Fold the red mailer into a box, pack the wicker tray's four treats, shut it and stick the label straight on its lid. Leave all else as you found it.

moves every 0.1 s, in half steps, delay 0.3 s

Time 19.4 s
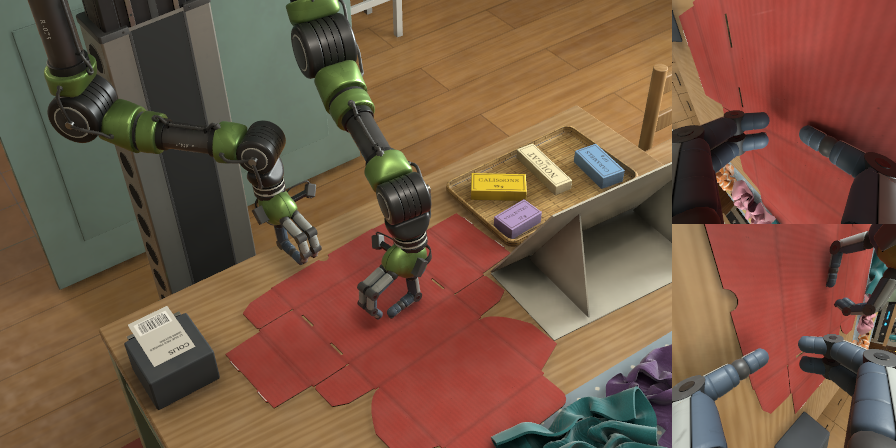C543 R464807561542571444543430443028t500477631i512522631m488522631e367745603 L497815532457579457568560542029t500524630i512478630m488478630e479732620

hold
hold
hold
R503506497 Lt500516505
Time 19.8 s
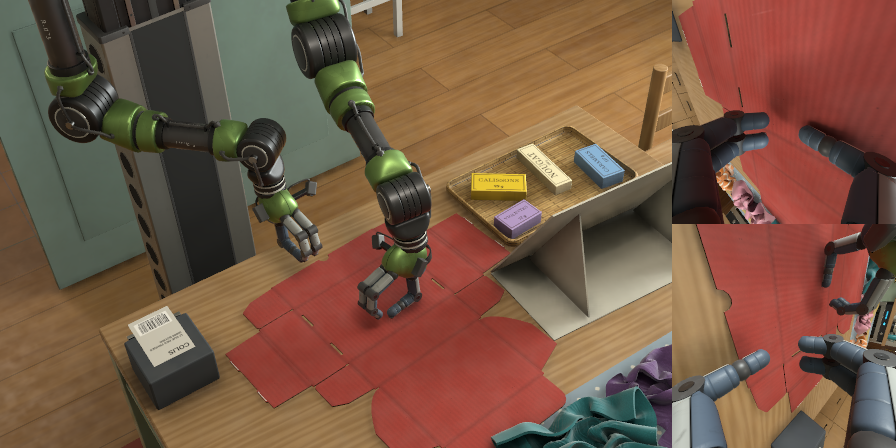C543 R464806561543571444543430443029t500476630i512522631m488522631e367745603 L497815532457579457568560542029t500523630i512478630m488478630e479732621

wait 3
R500506498507500506500t500498500i500503500m500502500 Lt500515505
R498508500514498510500t500496500i500505500m500504500
R498510500519498515500t500496500m500505500
R498510501523498516500t500497500
R498510501522500518500t500496500i500504500m500504500
R500510502523500516500t500496500i500504500m500504500
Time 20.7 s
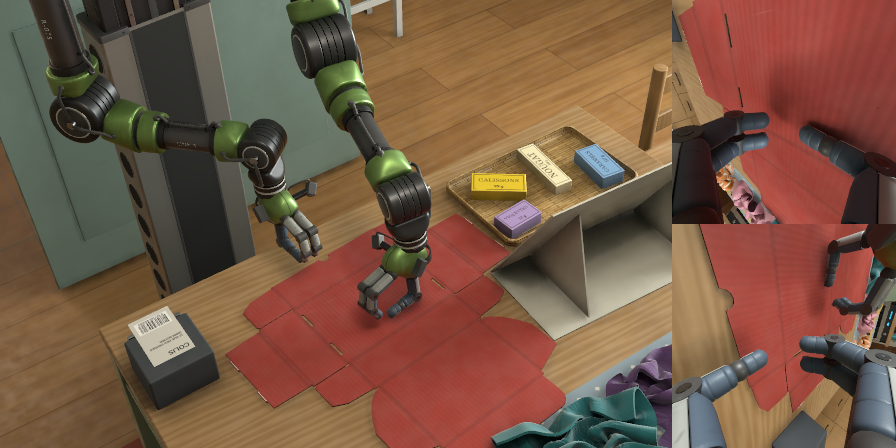C543 R464807561541574446545432442033t500475630i512524631m488524631e368745603 L497815532457579457568560542029t500524630i512478630m488478630e479732621

R500512500522500518500t500495500i500505500m500505500
R500512498523500516500
R503510497519500515500t500496504i500505504m500505504
R503506495516500512500t500496504
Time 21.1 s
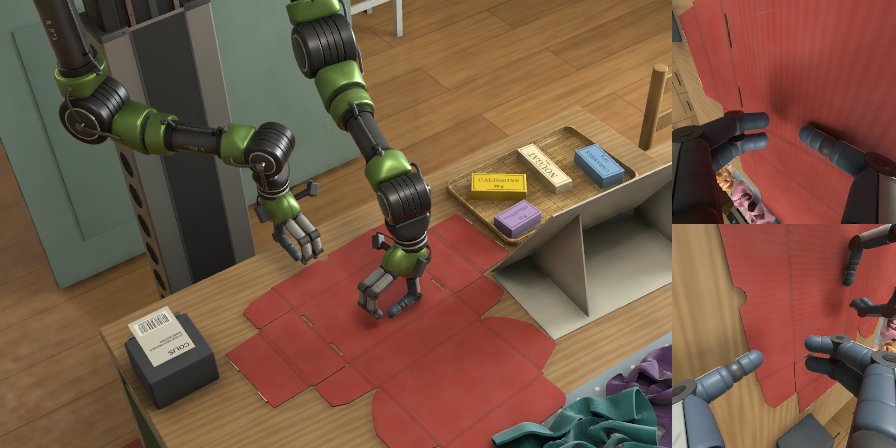C543 R463808562534583456551445434042t500470630i512529631m488529631e374745601 L497815532457579457568560542029t500523630i512478630m488478630e479732621

R503506497514500512500t500495506i500505506m500505506
R503504495514500512500t500496505i500503505m500503505 Lt500515504
R504506493514500510500t500496506i500504506m500504506
R506506491512500509500t500497505i500503505m500503505
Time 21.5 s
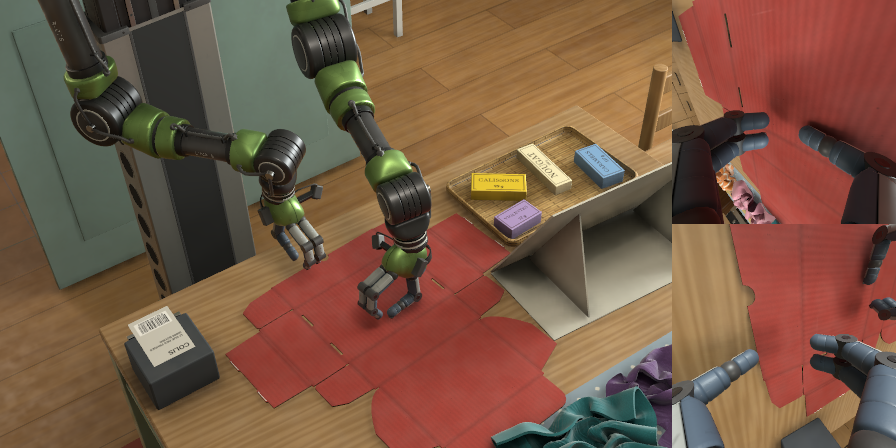C543 R463809562526590466555457429053t500465632i512534634m488535634e379745598 L497815532457579457568560542029t500523630i512478630m488478630e479732621

R506508493512500509500t500496506i500504506m500504506 Lt500515505
R508510494512500509500t500497505i500503505m500503505
R506512493512500509500t500496505i500503505m500503505
R506512491510500509500i500502503m500502503
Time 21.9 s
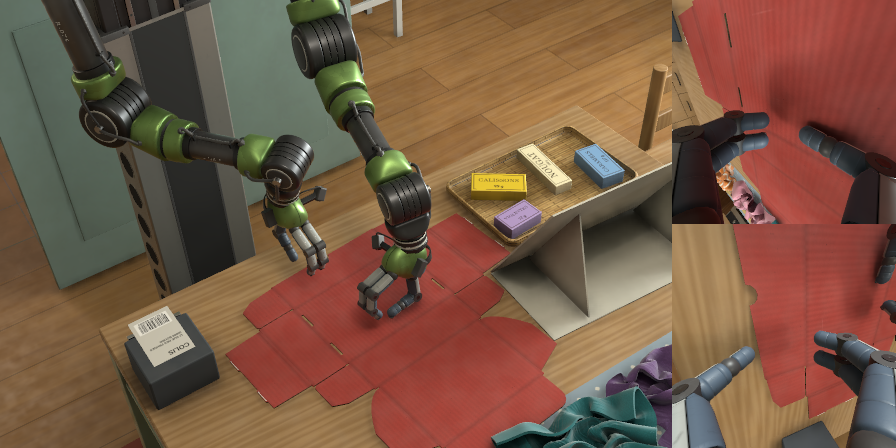C543 R463809562521594473558466426063t500460639i512540640m488540640e384744596 L497815532457579457568560542029t500523629i512478630m488478630e479732621

R506514493507500506500
R505518495
R505522495 Lt500515506
R503524495
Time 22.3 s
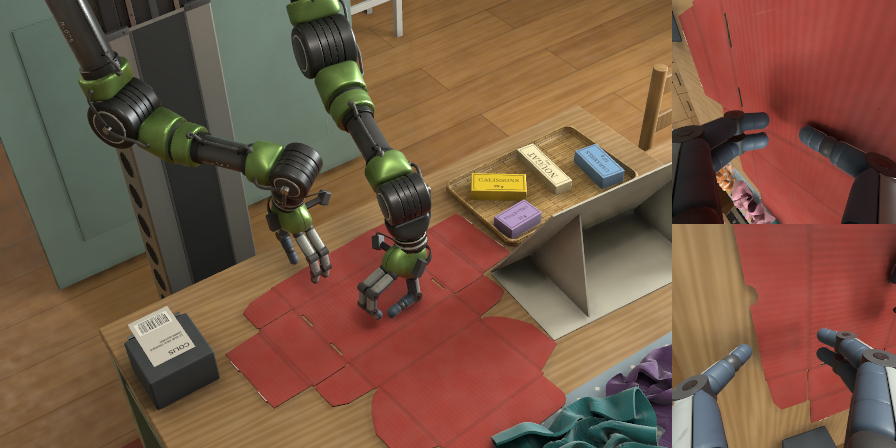C543 R463810561516597479559474424072t500455645i512544646m488544646e389743593 L497815532457579457568560542029t500523629i512478630m488478630e479732621

R503518495
hold
hold
hold
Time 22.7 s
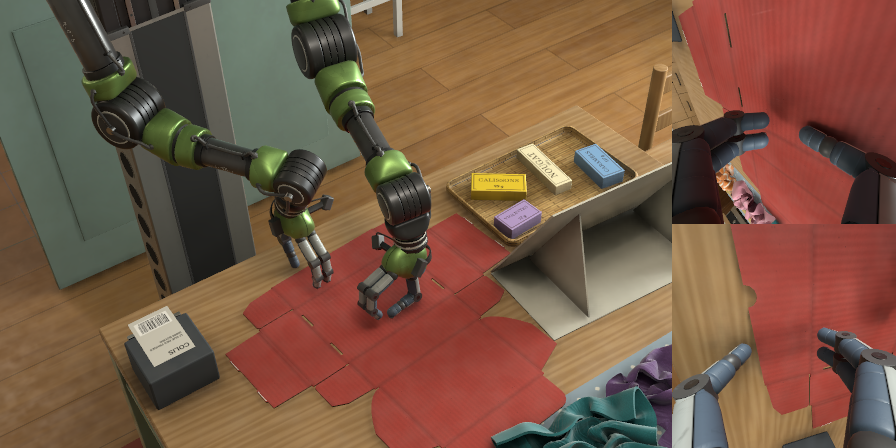C543 R464813561515597481559476423073t500454646i512544647m488544647e390742592 L497815532457579457568560542029t500523629i512478630m488478630e479732621

R509510490
R513510482
R515510481
R513510482497500497500 Lt500514506
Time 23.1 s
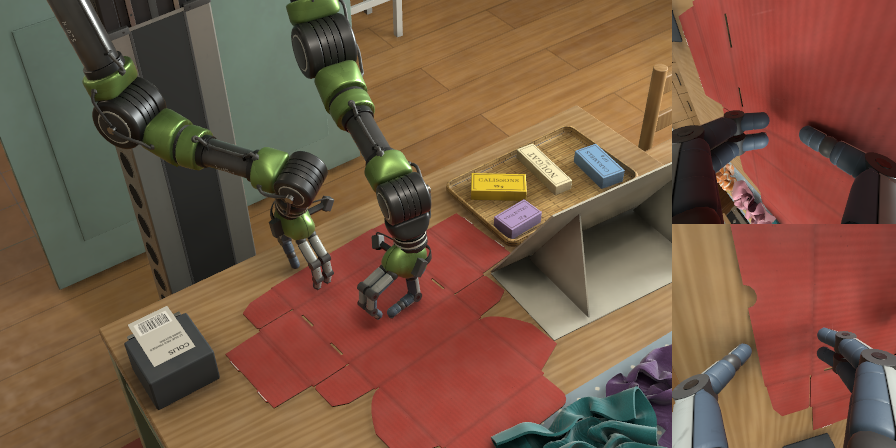C543 R464813561515597482560476423073t500455645i512544647m488544647e391742592 L497815532457579456568560542029t500524629i512478630m488478630e479732621

R506506491486500490500t500503501
R500500498474500481500
R497496503463500473500
R495496505460500470500t500504500
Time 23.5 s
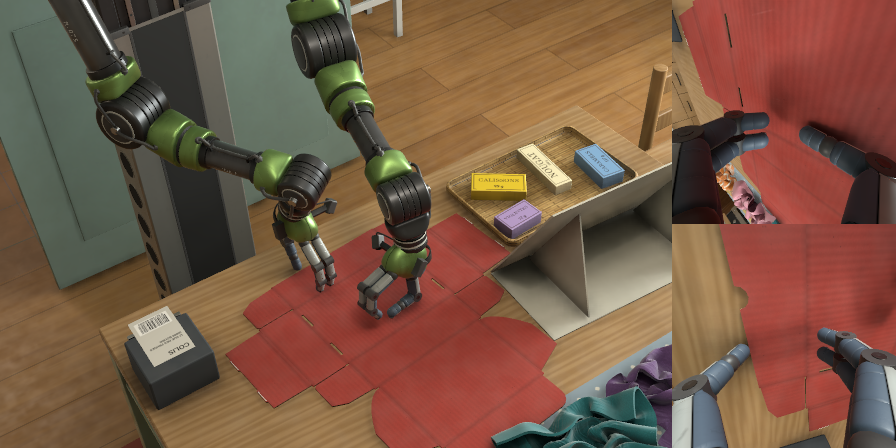C543 R465813559514597482560477423075t500453645i512544647m488544647e393741591 L497815532457579457568560542029t500524629i512478630m488478630e479732620

R494496507459500467500t500504500
R492494506458500469500
R492492508458500469500
R492490506460500470500
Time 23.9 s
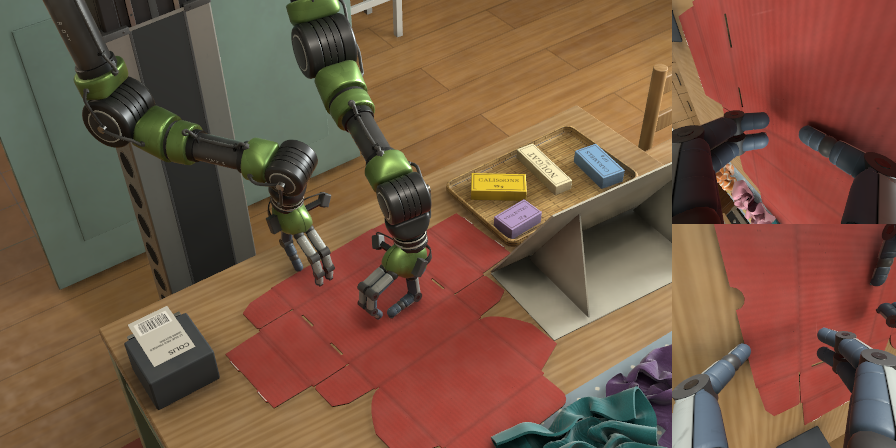C543 R465811559526591467556458428073t500454646i512544647m488544647e384744596 L497815532457579456568560542029t500523630i512478630m488478630e479732621

R495486505469500474500
R498484501480500483500t500501501
hold
R503496497495500497500t500503500
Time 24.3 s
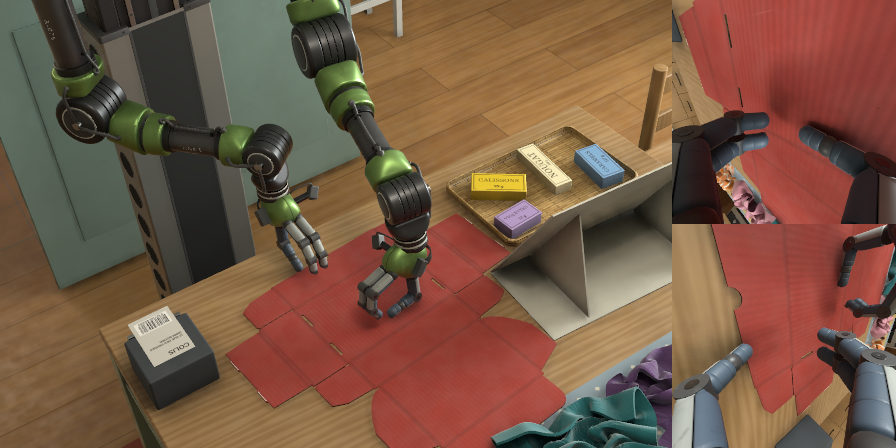C543 R463809561540576448547435441072t500456645i512544647m488544647e369745602 L497815532457579457568560542029t500523630i512478630m488478630e479732620

hold
R503504497t500501500
Rt500499500
hold
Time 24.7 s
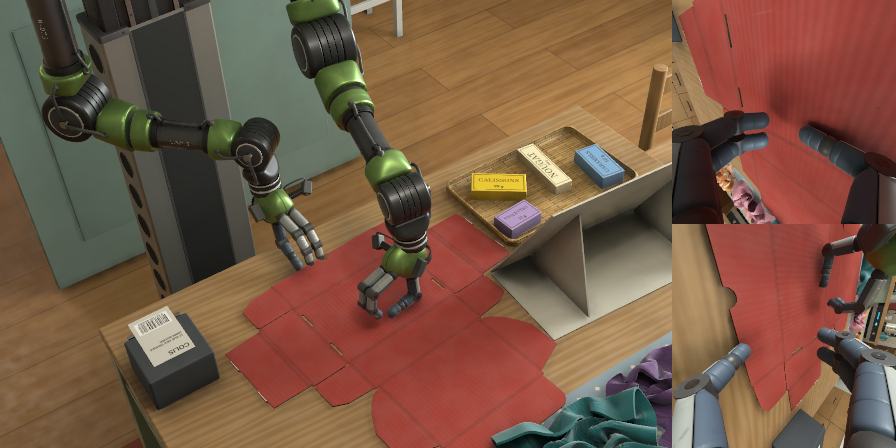C543 R463806562545568442541426447073t500455646i512544647m488544647e364745604 L497815532457579457568560542029t500523630i512478630m488478630e479732620

R500506498502496500500t500502500i500498500m500498500
R500510502505490503500t500510499i500492500m500492500
R499512504509486506500t500504494i500495494m500495494
R499514504510484509500t500508499i500493500m500493500
R499514504510482509500t500496497i500502496m500501496
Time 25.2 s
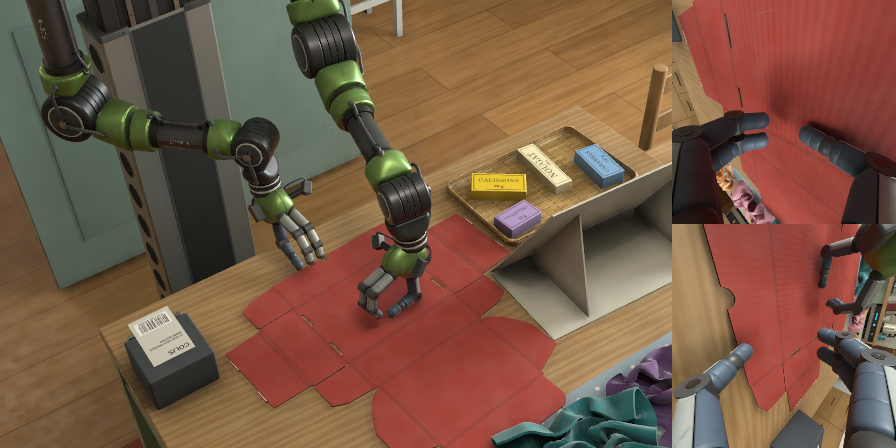C543 R463806562546567442542426447070t500456646i512544647m488544647e364745604 L497815532457579457568560542029t500523630i512478630m488478630e479732621

R500514502510482509500t500501496i500501498m500500498
R501514502510484511500t500507497i500495498m500495498
R502514500508486510500t500499496i500500496m500500496
R504516501508486510500t500500493i500498493m500499493
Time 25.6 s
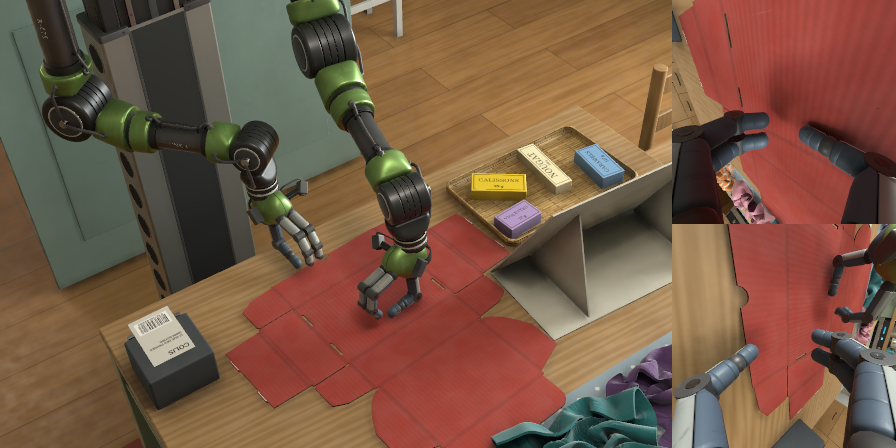C543 R462808563548572450550431448059t500462643i512538644m488538644e364745604 L497815532457579457568560542029t500523630i512478630m488478630e479732621

R501516502506486508500t500498493m500500493
R501516502506488508500t500502493i500498493m500498493
R501516502506488508500t500504495i500496494m500496494
R502514500508488510500t500505497i500496496m500496496
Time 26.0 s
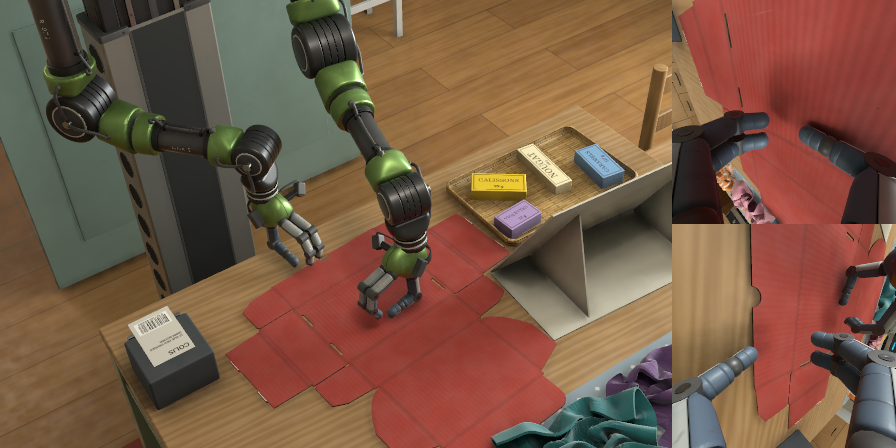C543 R462810564548577458559436450055t500463636i512535638m488535638e366745603 L497815532457579457568560542029t500523630i512478630m488478630e479732621

R502516500508486510500t500505498i500495498m500496498
R502514500506486510500t500504499i500496499m500496499 Lt500515505
R501516502506486508500t500506499i500496499m500495499
R500516502506488508500t500505500i500495500m500495500
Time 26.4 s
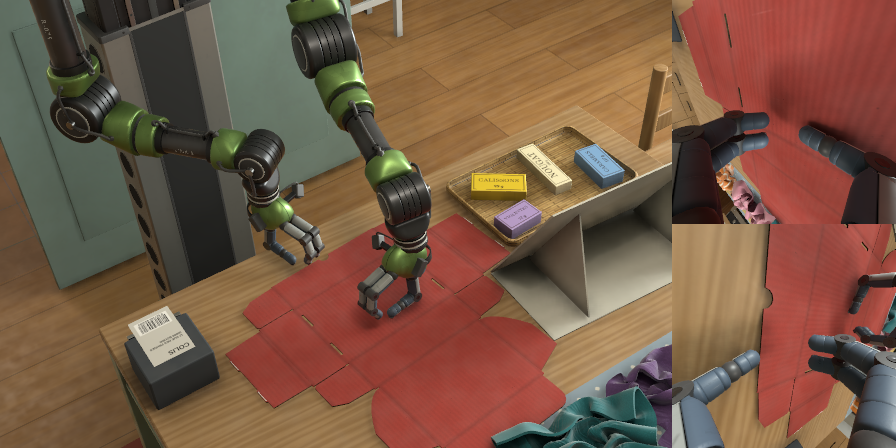C543 R462811565547581465565441452047t500468630i512531631m488531631e368745603 L497815532457579457568560542029t500523630i512478630m488478630e479732621

R500516500506488508500t500505500i500495500m500495500
R502516499504490507500i500495500m500495500
R503518497t500505498i500496499m500496499
R503522497501498502500t500501500i500498500m500498500
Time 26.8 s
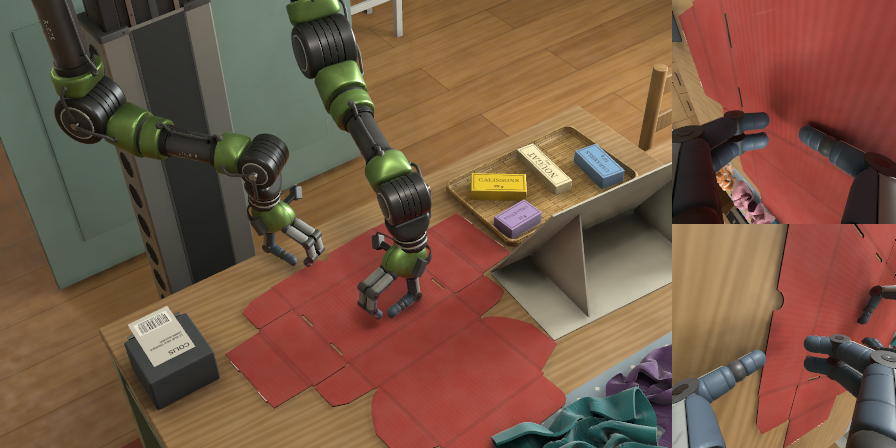C543 R462814566546584471572446455036t500474629i512526631m488526631e371745602 L497815532457579457568560542029t500523630i512478630m488478630e479732621

R503522495
R508518492
R512514486
R515510481
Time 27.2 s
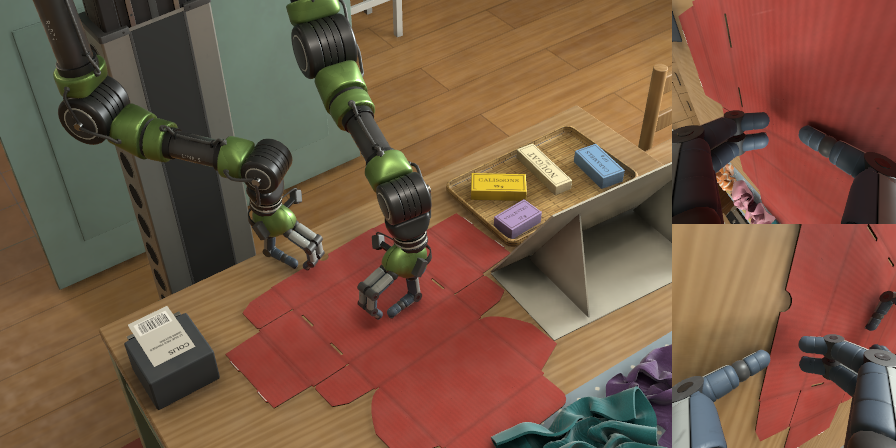C543 R462816566544586474574449457028t500477629i512522630m488522630e372745601 L497815532457579457568560542029t500523630i512478630m488478630e479732621

R515510479
R513508482t500498502
hold
hold
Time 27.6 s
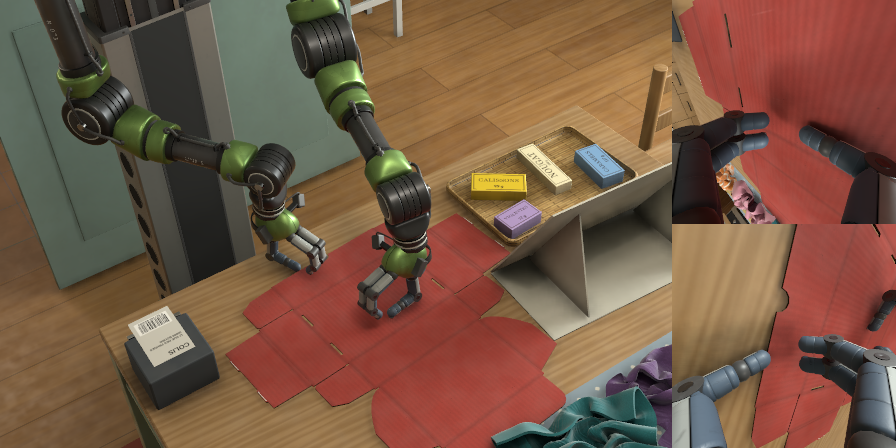C543 R463817564544586474574449457027t500478628i512522631m488522630e374745600 L497815532457579456568560542029t500524630i512478630m488478630e479732621

Lt500514505
hold
Rt500500503
R507510487497500495500
R507506487493500488500
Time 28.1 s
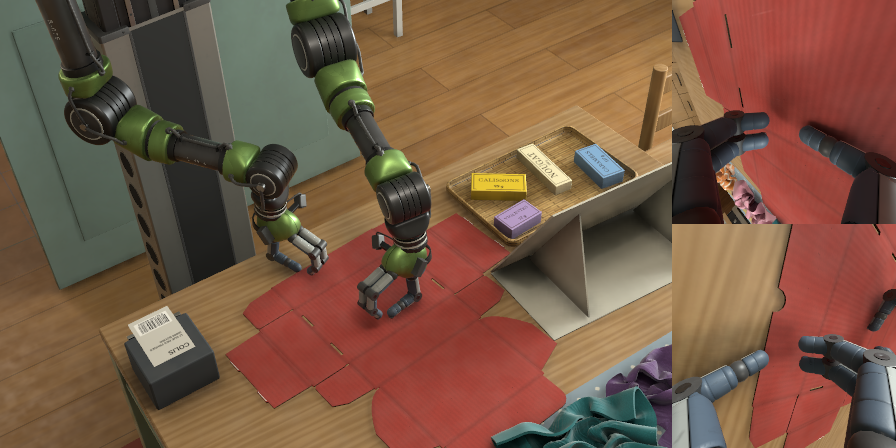C543 R464817564544586475575450456029t500476628i512522631m488522630e376745600 L497815532457579456568560542029t500524630i512478630m488478630e479731620

R507500487487500478500
R505494489482498471500
R505490489481500469500
R507484489482500471500 Lt500513505
R507480489485502478500t500503501
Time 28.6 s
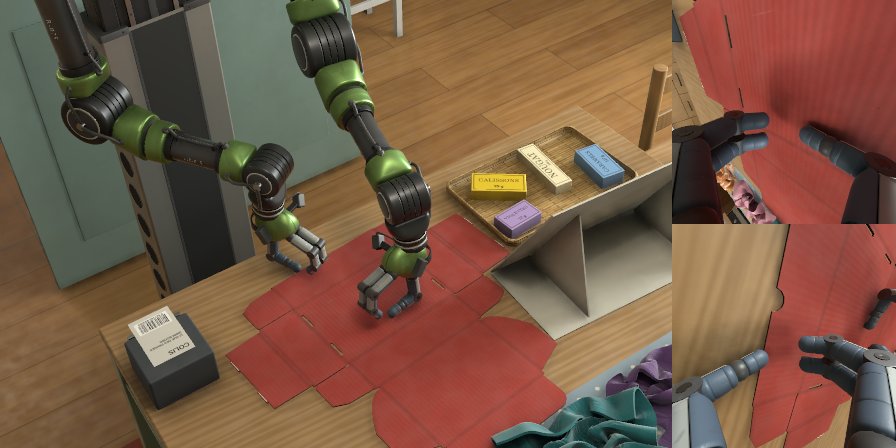C543 R464816564547584473572445457030t500476630i512522631m488522630e373745601 L497815532457579456568560542029t500524630i512478630m488478630e479731620

R508482492489502485500t500505499
Rt500507498
Rt500508497
Rt500509497
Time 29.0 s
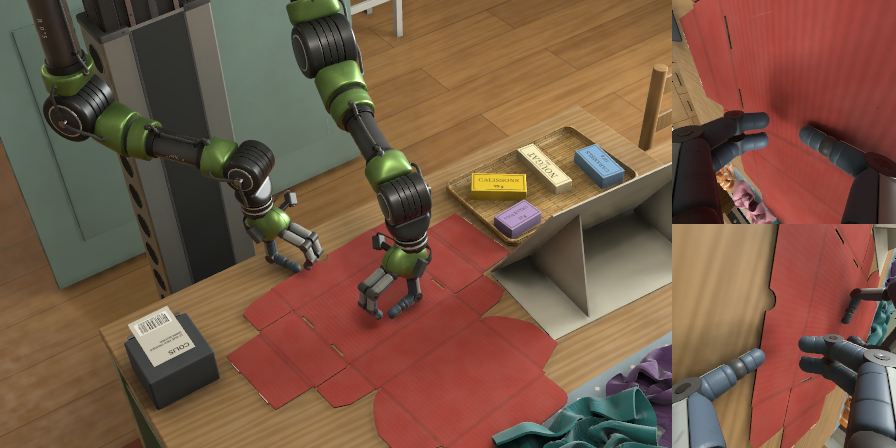C543 R463814563558574466564433462033t500472632i512522631m488522630e364745604 L497815532457579456568560542029t500524630i512478630m488478630e479732620

Rt500509497
Rt500510497
Rt500509496
Rt500509496
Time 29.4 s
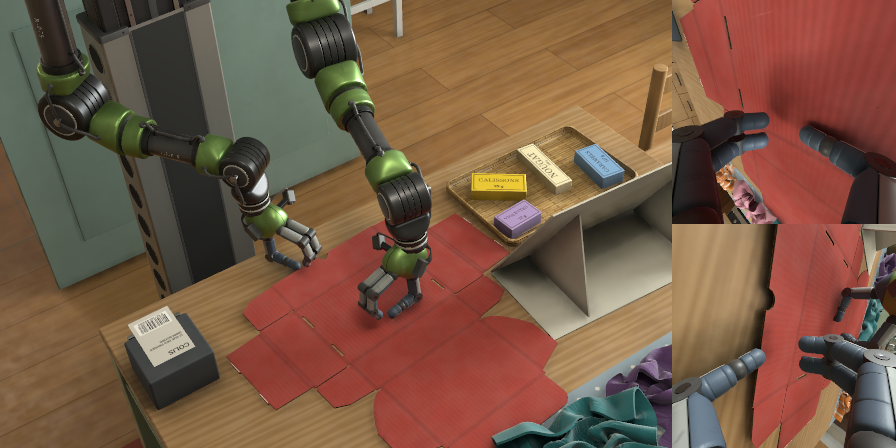C543 R463812563561571464560429464032t500473632i512522631m488522630e362745605 L497815532457579456568560542029t500524630i512478630m488478630e479732620

hold
hold
Rt500507498
R513496491499502498500
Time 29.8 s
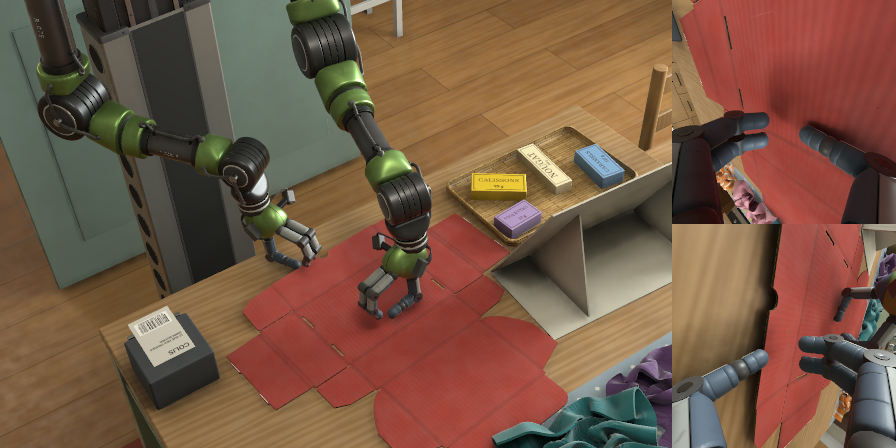C543 R463812563561570464560429464029t500476630i512522631m488522630e362745605 L497815532457579456568560542029t500524630i512478630m488478630e479732620

R514488487499504498500 Lt500512504
R516478483499508498500
R517470480499516498500
R521464474499526498500
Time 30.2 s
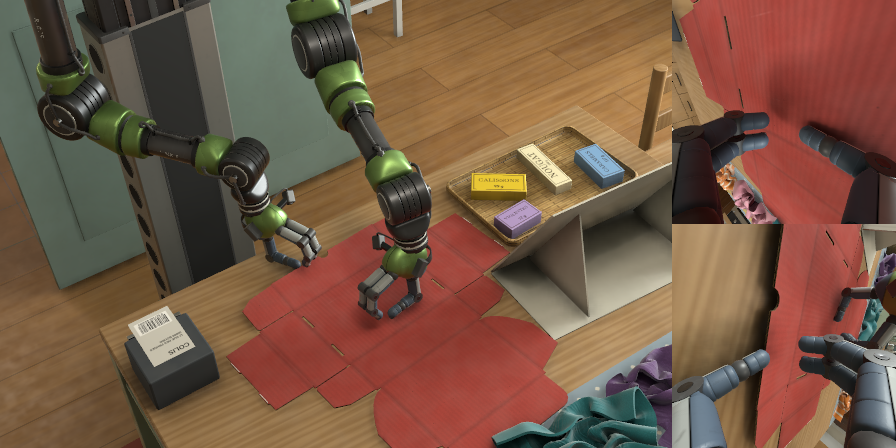C543 R463812563561570463560429464028t500477629i512522631m488522630e362745605 L497815532457579456568560542029t500524630i512478630m488478630e479732620

R522464470498534500500 Lt500512505
R526470463498538500500t500505499
R532486452500540500500
R541498440502536500500t500502500
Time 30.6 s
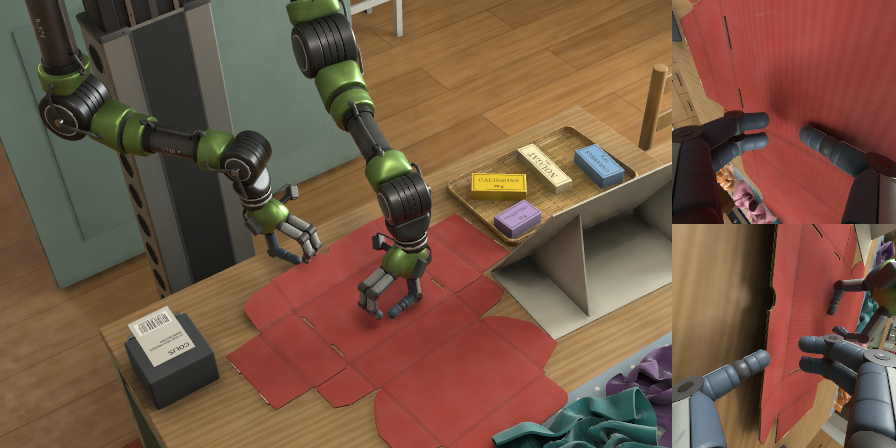C543 R464808562558570459557429459027t500478629i512522631m488522630e363745605 L497815532457579456568560541029t500524629i512478630m488478630e479732620

R555500427502524500500t500499502
R563502419t500495504
R566506417t500496503
R557516425t500496503
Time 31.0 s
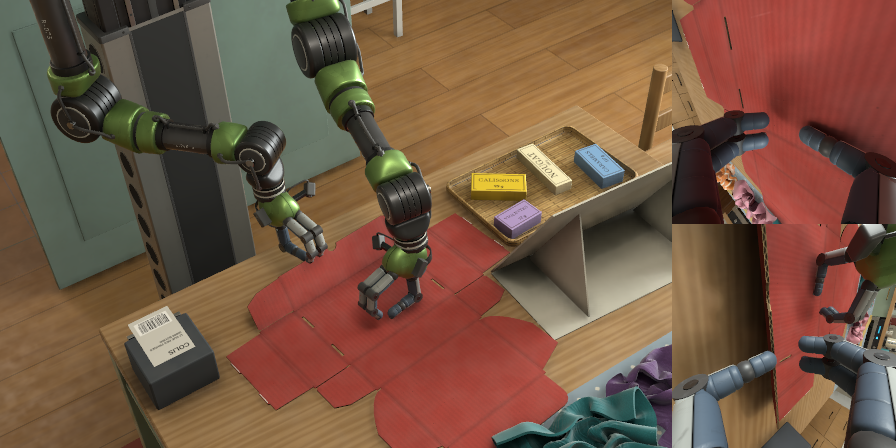C543 R468803555547570447547429447021t500484625i512522631m488522630e370745602 L497815532457579456568560541029t500524630i512478630m488478630e479731620

R545530441t500496503
R533534457
R524536469t500499501
R521532472
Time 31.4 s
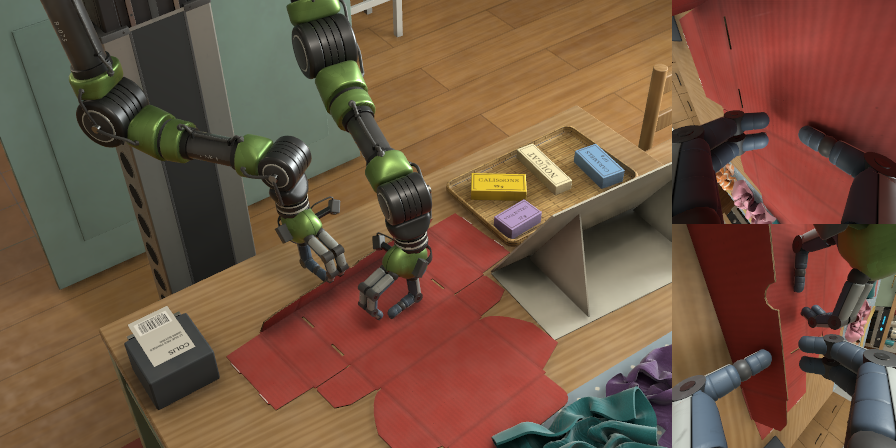C543 R477804543544571445544430444027t500478629i512522631m488522630e384744596 L497815532457579456568560542029t500523629i512478630m488478630e479732620

R518532478t500497503
R518526478t500495504
Rt500492506
R506508491t500489508i500501500m500501500
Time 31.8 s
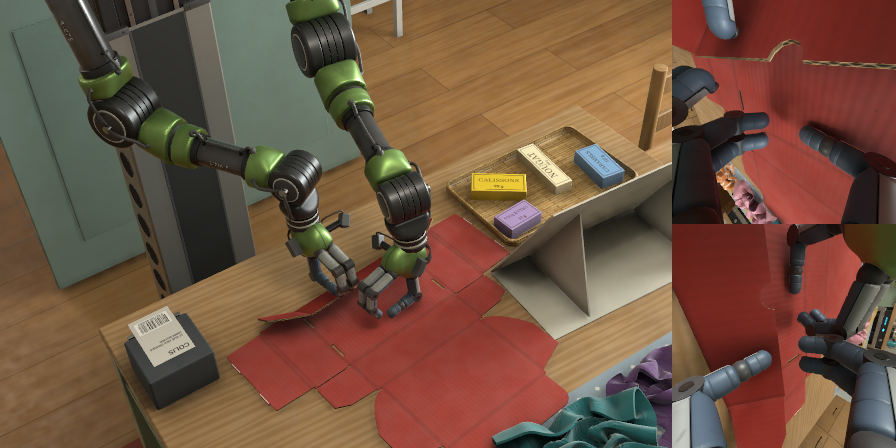C543 R480808539544571445545430444025t500480627i512522631m488522630e389743593 L497815532457579456568560541030t500524630i512478630m488478630e479731620

R481478518t500487509 Lt500511504
R451458541498498500500t500479509i500506500m500507500
R416458558500490500500t500480506i500506500m500506500
R399470550500482500500t500486502
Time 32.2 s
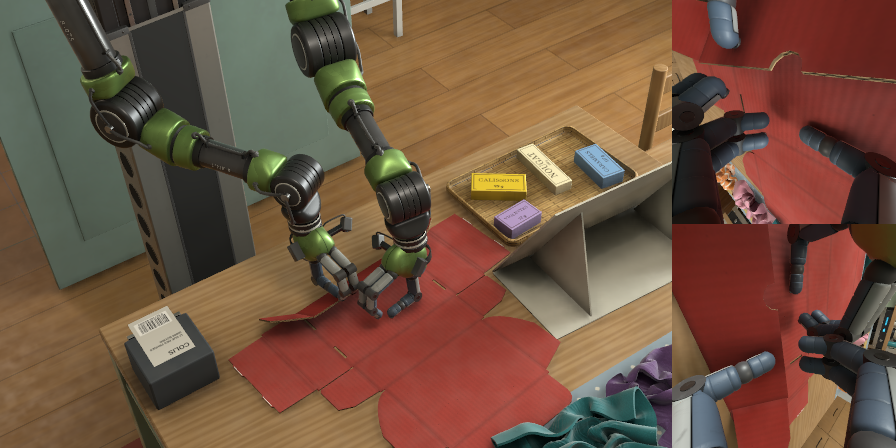C543 R481809538544571445545430444023t500482625i512522631m488522630e390742593 L497815532457579456568560541029t500524630i512478630m488478630e479731620

R403488519500474500500t500495498i500505500m500505500 Lt500514506
R414500489500468500500t500501500i500507504m500507504 Lt500514506
R424512467500466500500t500503500 Lt500514506
R425522455501466502500t500500505i500507507m500507507
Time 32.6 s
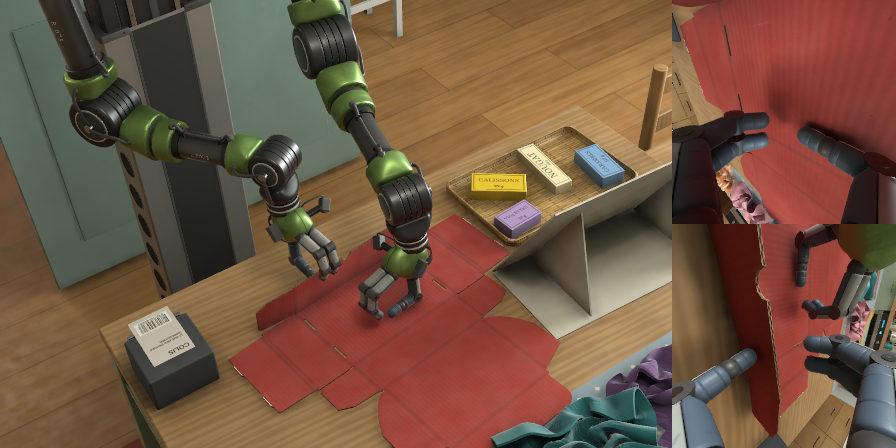C543 R470802546547571448547430446049t500462634i512528631m488528631e376745599 L497816532457579457568560542028t500522628i512478630m488478630e479732621

R425530447501466502500t500499504
R430532450500470502500t500499503 L497524503
R453526466500480502500 Lt500514506
hold
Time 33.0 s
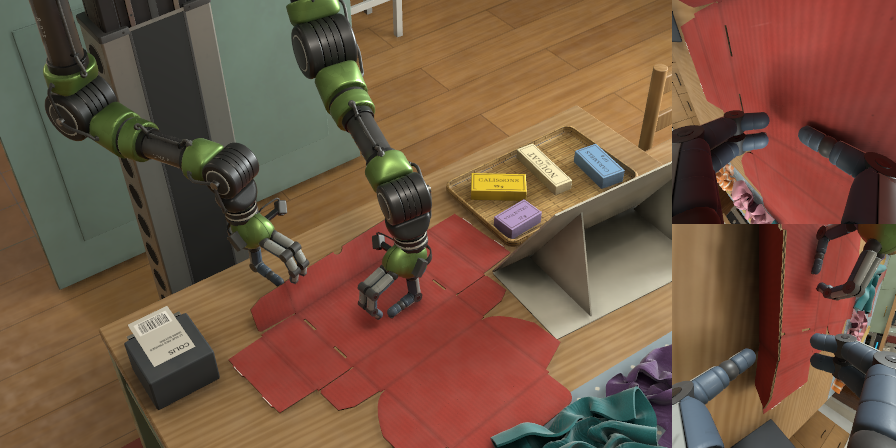C543 R456802543556571458557430456056t500462634i512535635m488535635e365745605 L497816532457579457568560542029t500523629i512478630m488478630e479732621

hold
hold
hold
hold
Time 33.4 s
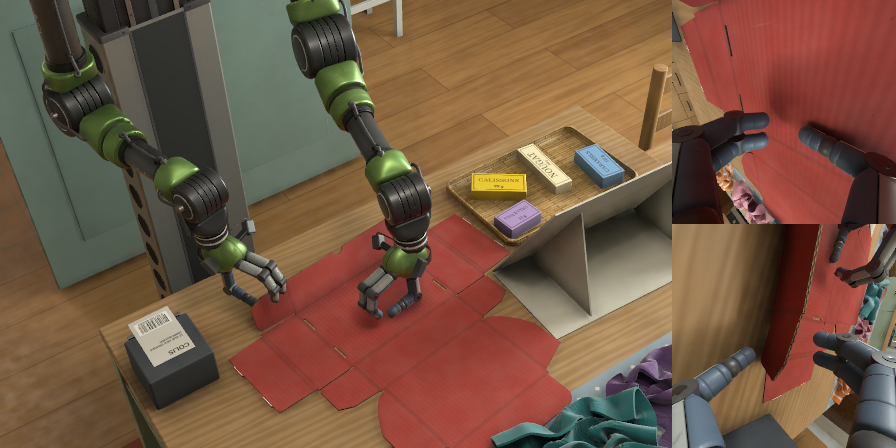C543 R446806537561572466563431465060t500461637i512538638m488538638e364745607 L497815532457579457568560542029t500523629i512478630m488478630e479732621

R516506502503506505500t500503497i500497497m500497497
R529508507508512510500t500505499i500497499m500497499 Lt500515506
R538508511511516515500t500503496i500497496m500497496
R539510516513518515500t500503499i500498499m500498499
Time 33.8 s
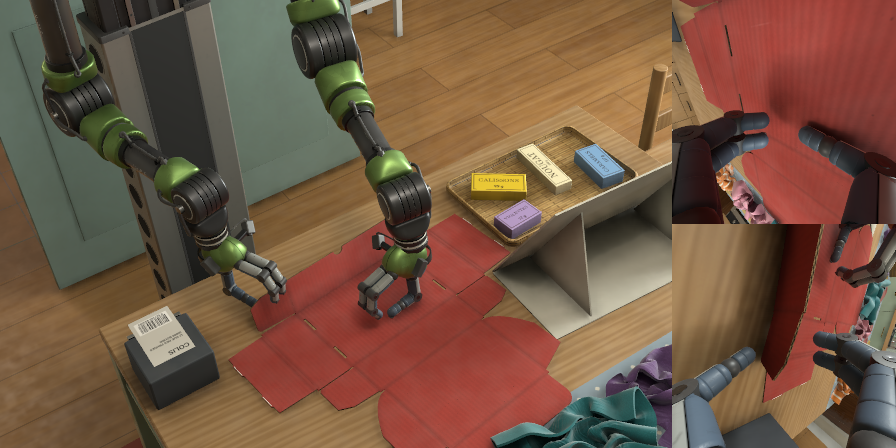C543 R447806537560572466563431465060t500461637i512538638m488538638e364745607 L497815532457579457568560542029t500523629i512478630m488478630e479732621

R539510516513516515500t500508497i500494498m500494498
R537510515513516515500t500503495i500496495m500496495
R534508514511516515500t500502496
R531508516511516515500m500499497
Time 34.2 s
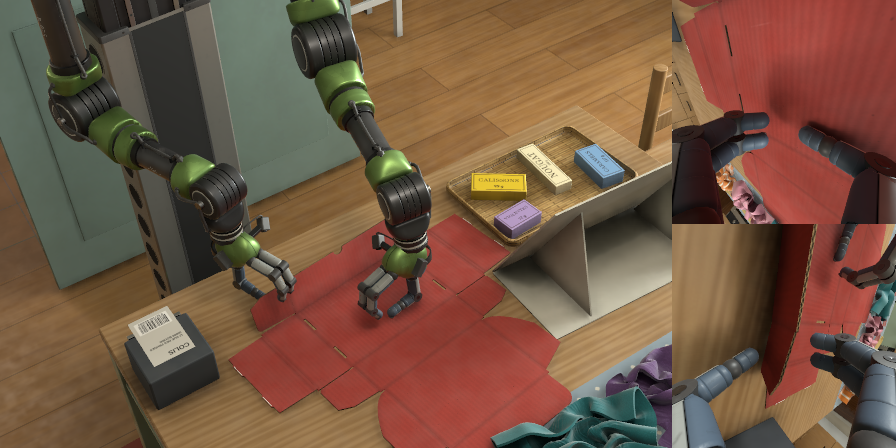C543 R451807539553577465564437456052t500465634i512534635m488534635e369745603 L497815532457579457568560542029t500523629i512478630m488478630e479732621

R531508516513516515500t500504499i500496499m500496499
R529508515513516514500t500505498i500497499m500497499 L497522503
R529508515514514512500t500503500i500497500m500497500 L500514502
R527506515514514512500t500505500i500495500m500495500 L500502502t500515506
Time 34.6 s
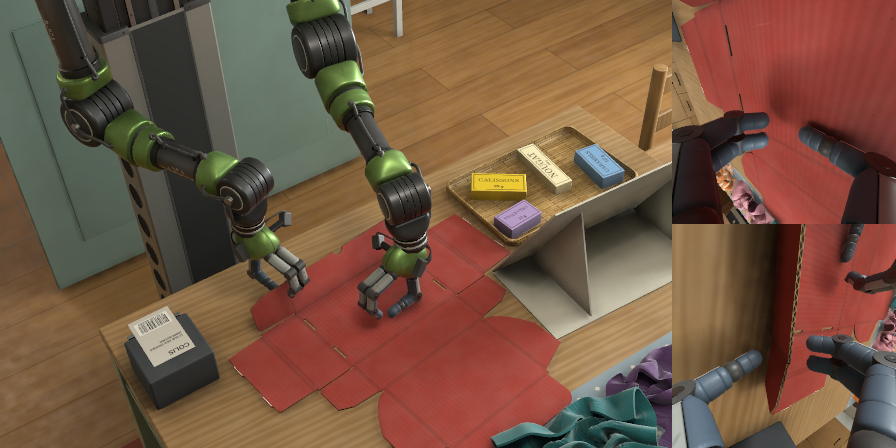C543 R457808542542584465564445446044t500469630i512530631m488530631e375745598 L497815532457579457568560542029t500523629i512478630m488478630e479732621

R525506516514512512500 L502490500
R523506516514514512500t500505500i500495500m500495500 L502484499
R523506514512514511500t500505500i500495500m500495500 L504488499t500509502
R521504513512512511500i500495500m500495500 Lt500504501
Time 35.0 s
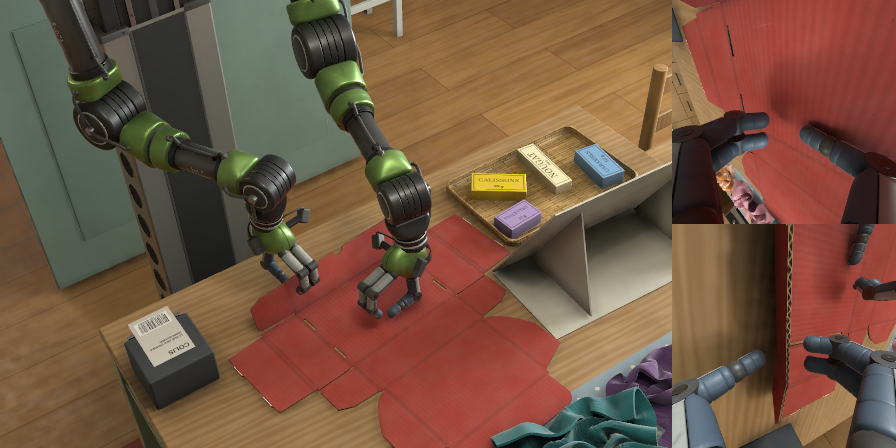C543 R461809545533589468563454437036t500473629i512526630m488526630e382744595 L497815532457579457568560542031t500525631i512478630m488478630e479732621

R516504510508508508500t500504498i500497499m500497499 Lt500499499
Rt500501500i500498500m500498500 Lt500491496
Rt500505498i500497499m500497499 Lt500489495
Rt500502501i500498501m500498501 Lt500490496
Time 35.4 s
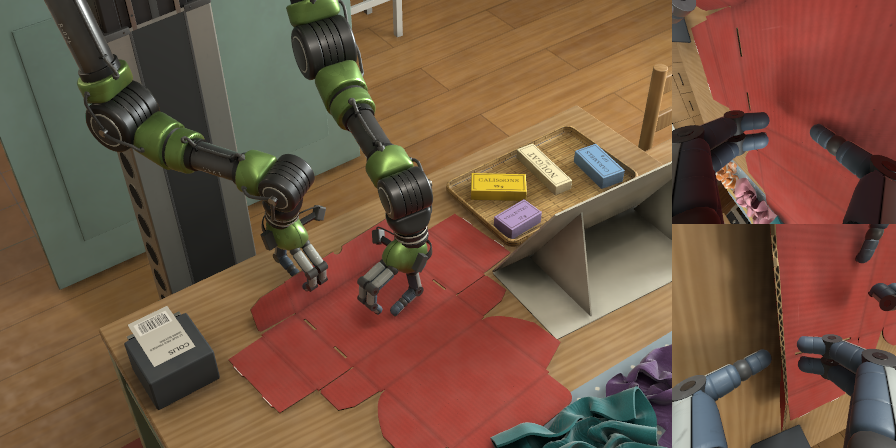C543 R464809548524593472560463429024t500479629i512520630m488520630e388743592 L497812532456579457567561542042t500536635i512478630m488478630e478733622

Rt500504501i500496501m500496501
Rt500503502i500496501m500496501
Rt500504501i500495500m500495500
Rt500505500i500495500m500495500
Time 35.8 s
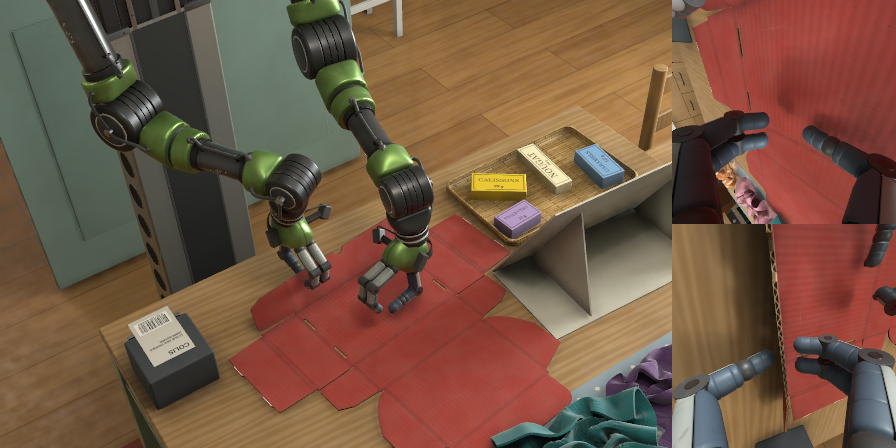C543 R465809549522594474560466427017t500483628i512517630m488517630e390742591 L497812532456578457567561542032t500526630i512478630m488478630e478733623

Rt500505500i500495500m500495500
Rt500505500i500495500m500495500
Rt500505500i500495500m500495500
R500504500t500505500i500495500m500495500 L500504498
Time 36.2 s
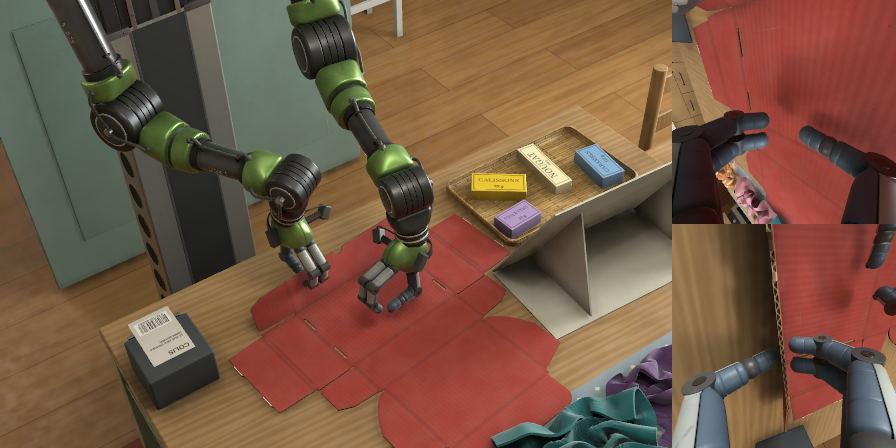C543 R465809549522594474560466427008t500487630i512512631m488513631e390742591 L497812532456578457567561542029t500524630i512478630m488478630e478733623

R491504510500502500500t500503497i500498498m500498498 L494504507
R482504522t500509493i500494495m500494495 L486506515
R473504533500504500500t500514488i500490492m500490492 L478506523
R471502536500504500500i500489493m500489493 L475504527
